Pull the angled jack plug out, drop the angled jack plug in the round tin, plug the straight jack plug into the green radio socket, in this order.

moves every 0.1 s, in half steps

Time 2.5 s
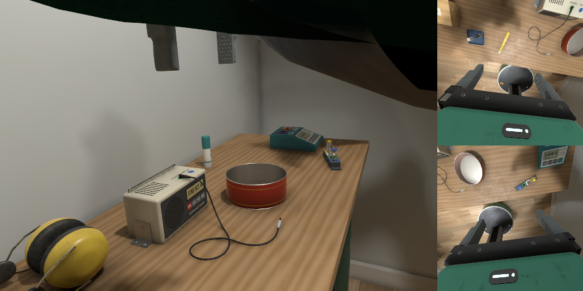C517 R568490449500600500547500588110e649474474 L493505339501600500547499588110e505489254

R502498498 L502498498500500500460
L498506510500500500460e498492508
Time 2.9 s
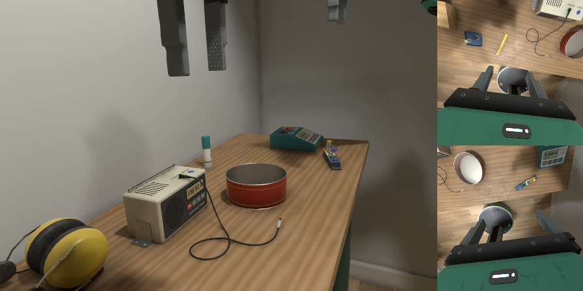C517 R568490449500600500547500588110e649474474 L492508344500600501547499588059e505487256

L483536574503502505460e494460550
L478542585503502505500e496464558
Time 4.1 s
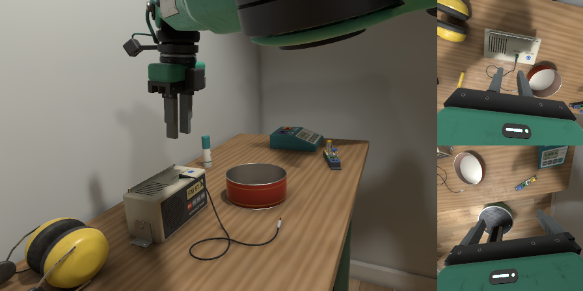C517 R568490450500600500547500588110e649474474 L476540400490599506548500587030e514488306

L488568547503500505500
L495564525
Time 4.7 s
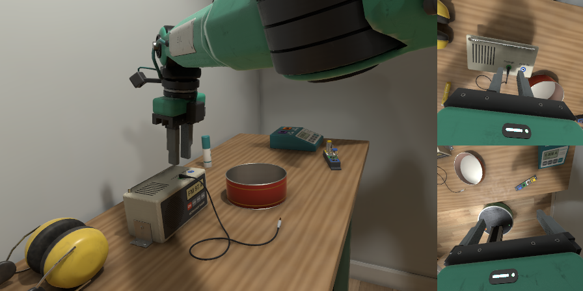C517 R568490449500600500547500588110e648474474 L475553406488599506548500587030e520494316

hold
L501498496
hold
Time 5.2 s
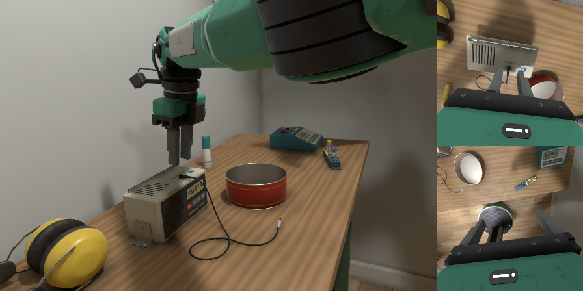C517 R568490449500600500547500588110e649474474 L475554406488599506548500588030e520495316

L501532494
L501536494502500502500
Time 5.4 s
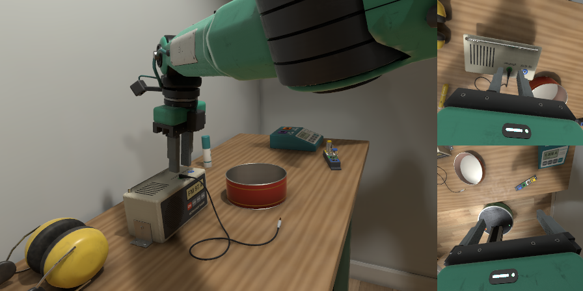C517 R568490449500600500547500588110e649474474 L475558405488599506548500588030e520497316

L501532494
L501518494
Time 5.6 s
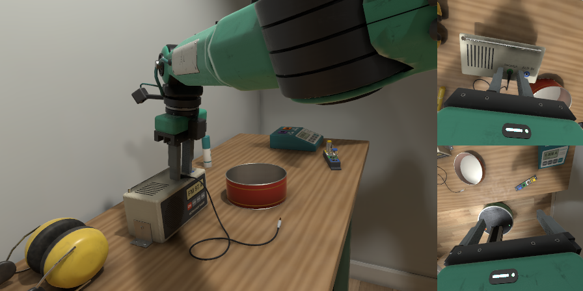C517 R568490449500600500547500588110e648474474 L475561405487599507548500588030e520499315

hold
hold
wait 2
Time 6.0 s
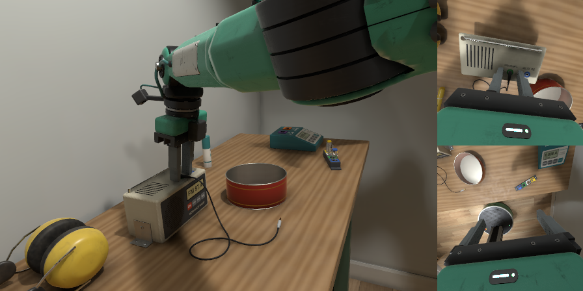C517 R568490449500600500547500588110e649474474 L475561405487599507548500588030e521499315

L501496494
hold
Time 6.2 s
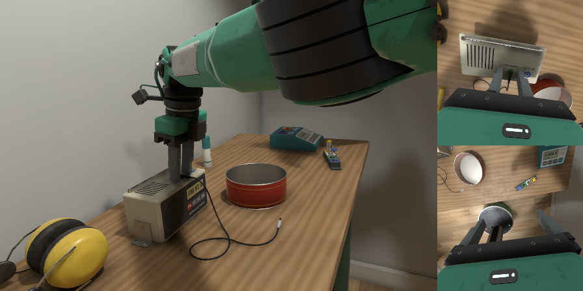C517 R568490449500600500547500588110e649474474 L475561405487599507548500588030e520499315

L501496494
hold
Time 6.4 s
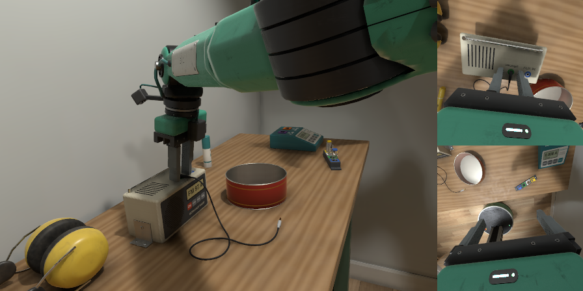C517 R568490449500600500547500588110e649474474 L475561405487599507548500588030e520499315

L503496496
hold
L503498496500500500470
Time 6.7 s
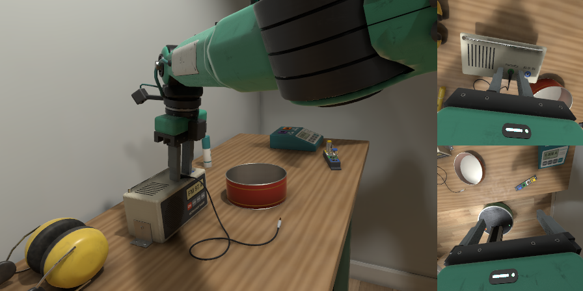C517 R568490449500600500547500588110e649474474 L475561405487599507548500588030e520499315

hold
hold
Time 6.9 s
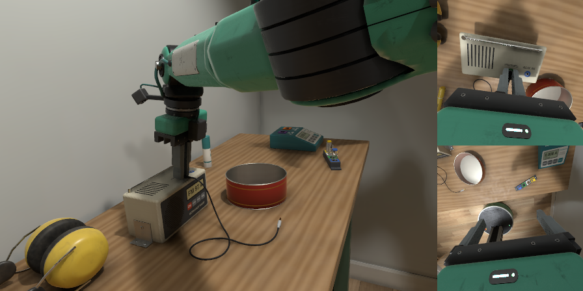C517 R568490449500600500547500588110e649474474 L475561405487599507548500587007e520499315

hold
L501492494
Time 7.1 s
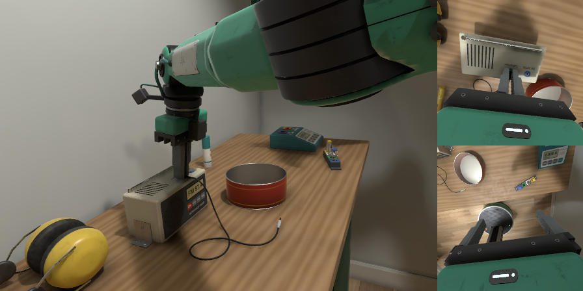C517 R568490450500600500547500588110e649474474 L475561405487599507548500587006e520499315

L501482494
L501466494
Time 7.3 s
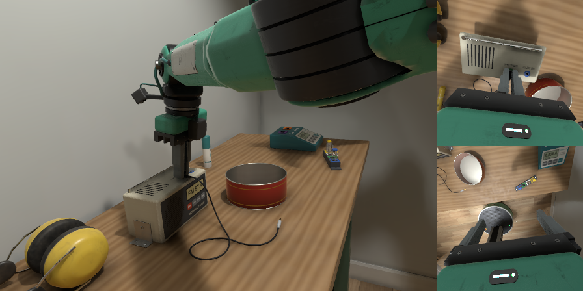C517 R567491450501600499547500588110e648474474 L475560405488599507548500587006e520499315

L503448496
L514446503502498498500
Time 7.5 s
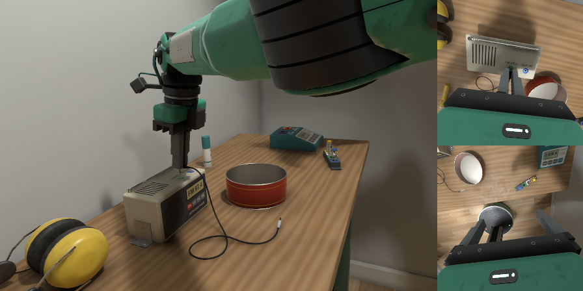C517 R568490449500600500547500588110e648474474 L475554405487599507548500588006e519497314

L541464521503496495500e507480518
L565482540504494489500
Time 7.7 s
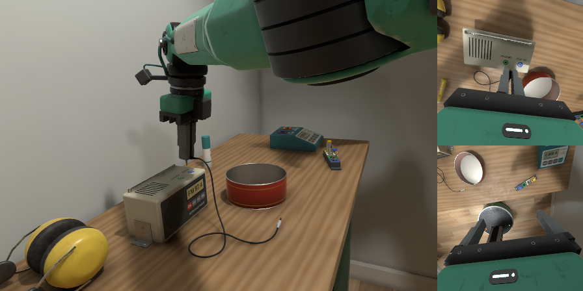C517 R568490449500600500547500588110e649474474 L480551408490599508547497588006e519495314

L581500552505490487500
L587516553505490487500
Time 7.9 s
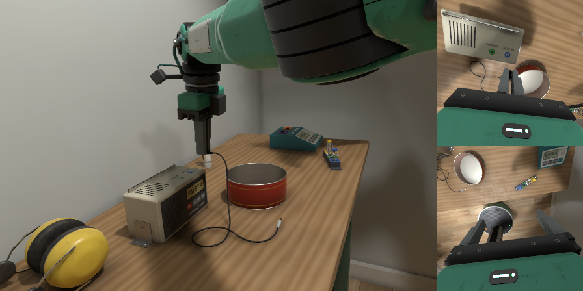C517 R568491450500600499547500588110e649474474 L489552414495599510543494590006e521495318

L589520553507490487500
L585520551507490485500
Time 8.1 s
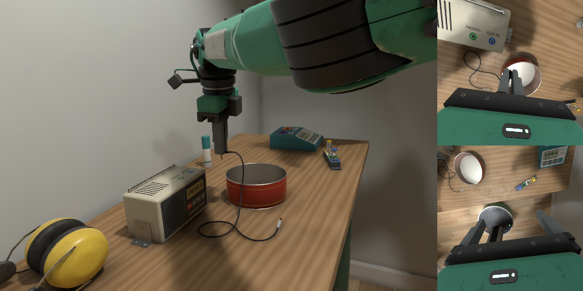C517 R568490450500600499547500588110e649474474 L498555420499599512539490591006e524498322

L582520548509490488500
L571516543508490489500
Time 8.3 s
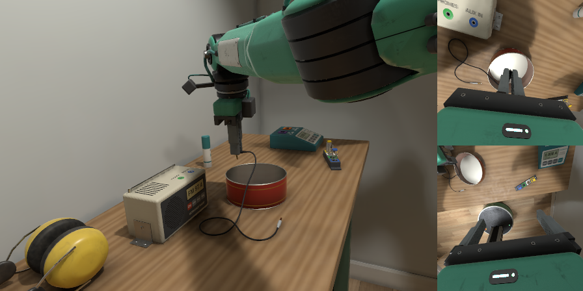C517 R568490449500600500547500588110e648474474 L507557425503599515535485592006e528500325

L555512532506492491500
L535506520
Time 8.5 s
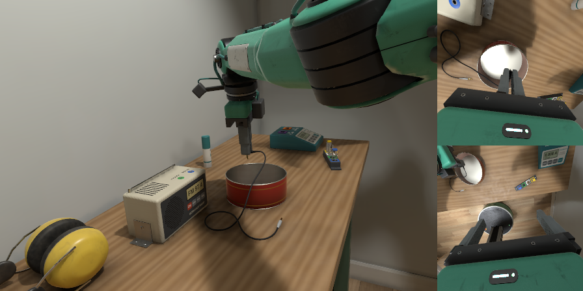C517 R568490449500600500547500588110e648474474 L512558428506599516532483593006e530502327

Le510496512
L504498499
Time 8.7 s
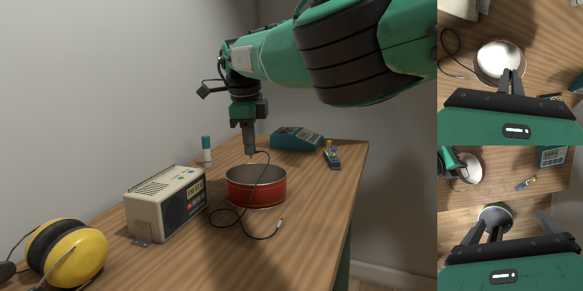C517 R568490449500600500547500588110e648474474 L513558429505599516532483593006e531502328

hold
hold
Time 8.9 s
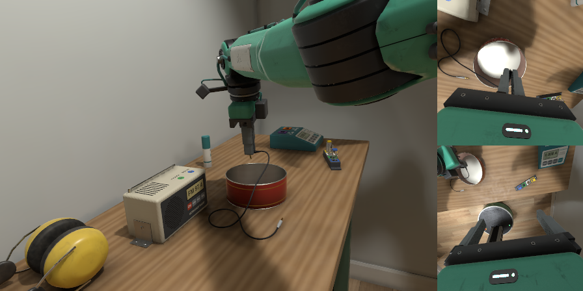C517 R568490449500600500547500588110e648474474 L513558429506598516532483593006e531501328

hold
L503520496
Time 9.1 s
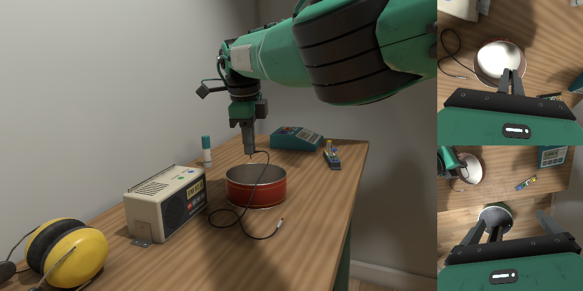C517 R568490449500600500547500588110e648474474 L513559429506598516532483593006e531501328

L501548496
L501570496
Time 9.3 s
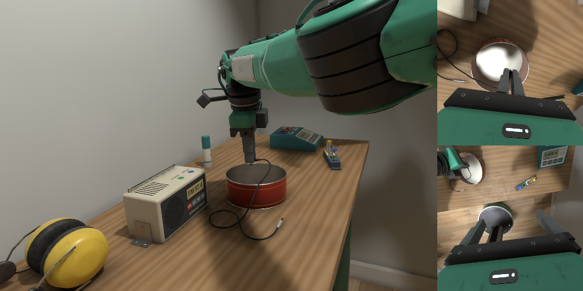C517 R568490449500600500547500588110e648474474 L513565429506599516532483593006e532504329

L501576496
L503568496502498500500
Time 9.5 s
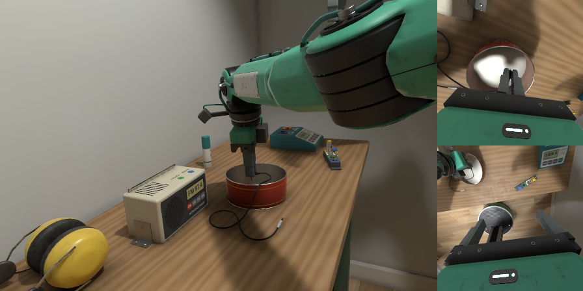C517 R568490449500600500547500588110e648474474 L513574429506599516532483593006e535508330

L501548496
L501524496
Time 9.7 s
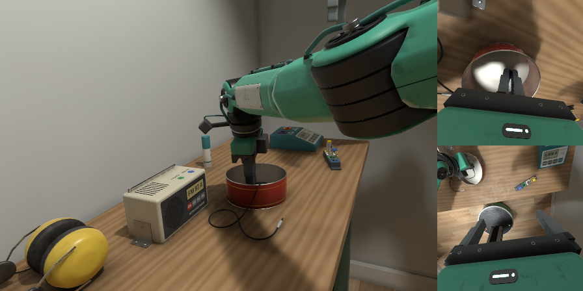C517 R568490449500600500547500588110e648474474 L513578429506598517531482593006e536510330

hold
hold
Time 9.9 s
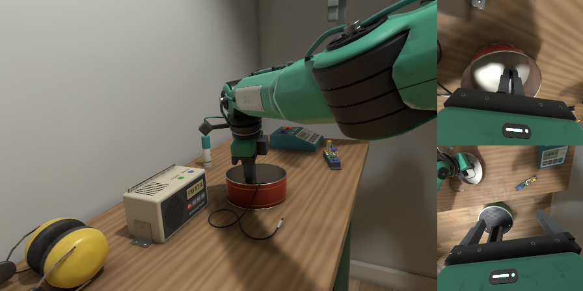C517 R568490449500600500547500588110e648474474 L513579429506598517532482593006e537511330

L501498496500500500524
hold
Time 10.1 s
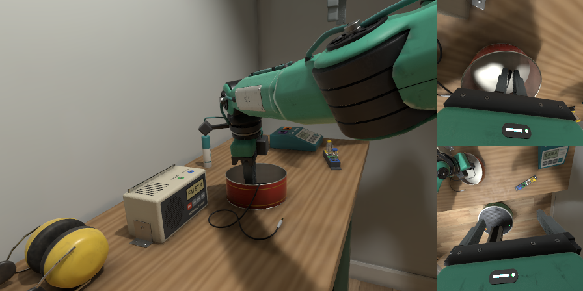C517 R568490449500600500547500588110e648474474 L513579429506598517532482593023e537511331

hold
L503496496
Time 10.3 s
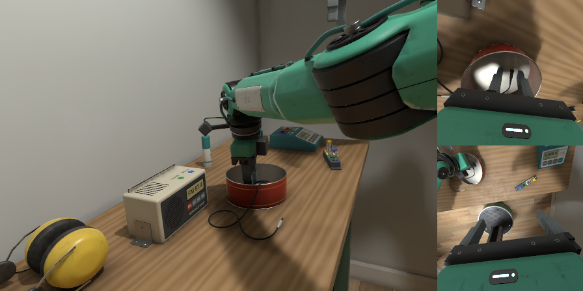C517 R568490449500600500547500588110e648474474 L513579429506598517532482593030e537511331

hold
hold
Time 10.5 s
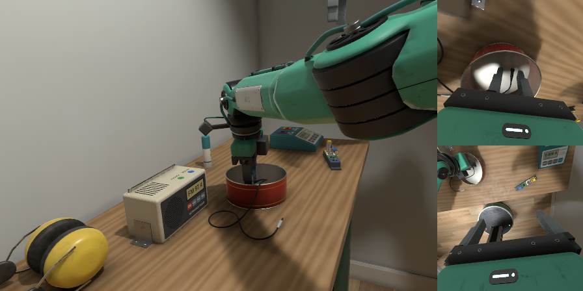C517 R568490449500600500547500588110e648474474 L513579429506598517532482593030e537511331

hold
L501474496498494498500
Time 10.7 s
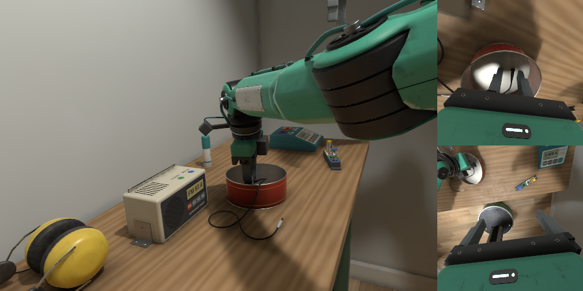C517 R568490449500600500547500588110e648474474 L513578429506598517531482593030e537511331

L503450496495488493500
L504428493494480489500e492462509
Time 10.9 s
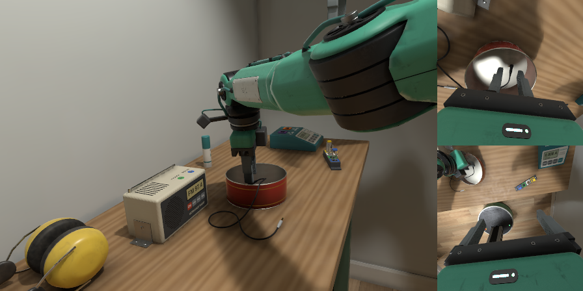C517 R568490449500600500547500588110e648474474 L513572429508599515525483595030e536508331

L507420487495474487500e484464501
L507434475493472484500e481478486
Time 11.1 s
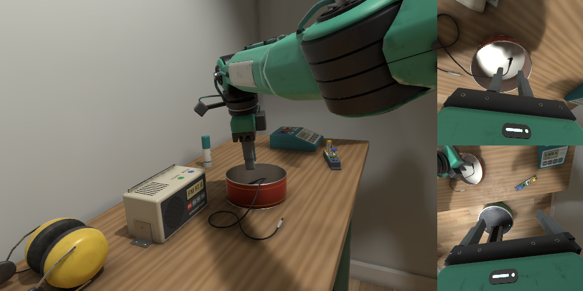C517 R568490449500600500547500588110e648474474 L513564428511598514514484598030e533505330

L510460463493470482500e477498475
L512482451496468481500e468516457
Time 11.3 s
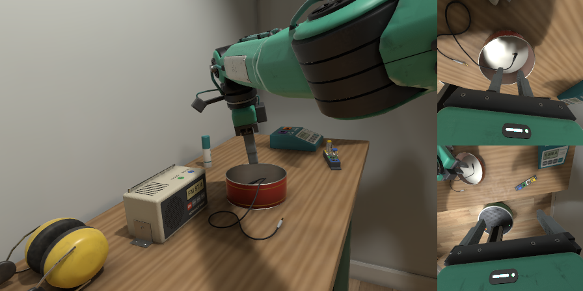C517 R568490449500600500547500588110e648474474 L514561424516598513502486599030e530504327

L514494444496468481500
L516500442498470479500
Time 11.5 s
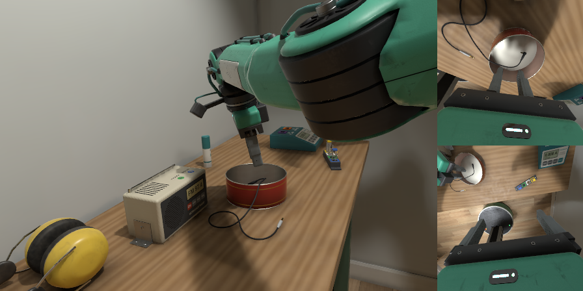C517 R568490449500600500547500588110e648474474 L516561418522597514490488599030e526507320

L516500444498470479500
L514502444500468480500
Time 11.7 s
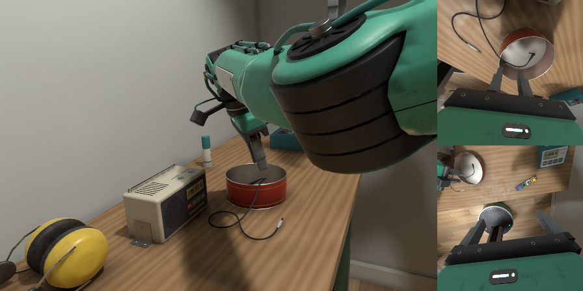C517 R568490449500600500547500588110e648474474 L517561412527595517478489597030e523511313

L514500444500468480500
L514500444502470480500
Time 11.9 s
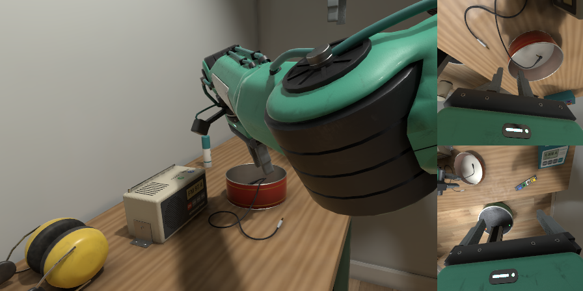C517 R568490449500600499547500588110e649474474 L518561407531593521465491593030e521515305

L515500446504470480500
L515500446504470478500
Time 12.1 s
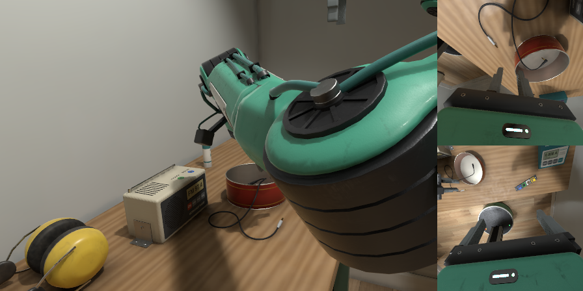C517 R568490449500600499547500588110e649474474 L520561401535590526454492589030e519520297

L513500448506470479500e493534425
L513500450508470481500
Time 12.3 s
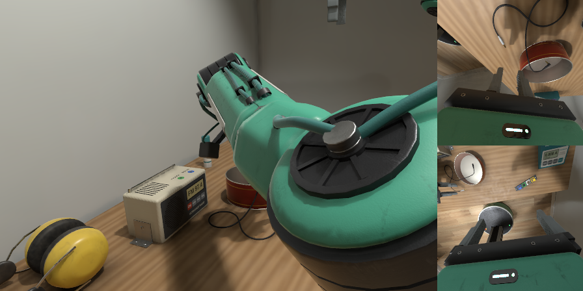C517 R568490449500600499547500588110e649474474 L521561396538586533444494583030e519524288

L510502451508470481500
L510508461508470481500
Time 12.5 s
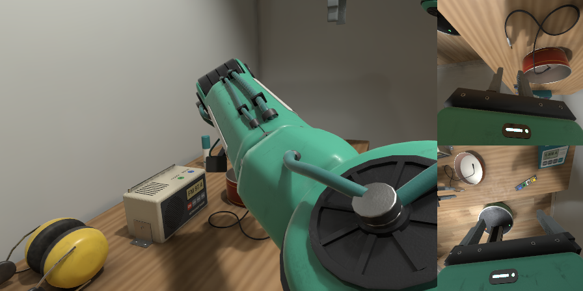C517 R568490449500600499547500588110e649474474 L522562391540583540435495576030e519528280

L508514473510472484500
L505520487511474486500
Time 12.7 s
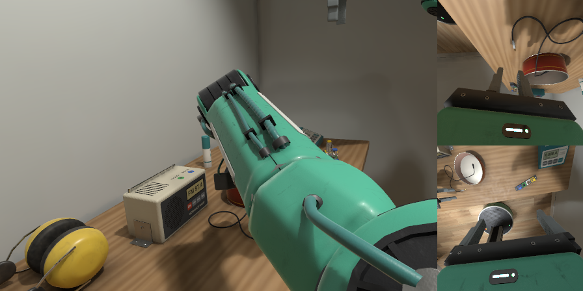C517 R568490449500600500547500588110e649474474 L523564389540579547427497568030e520532274

L501524494511474486500
L500528500511474488500
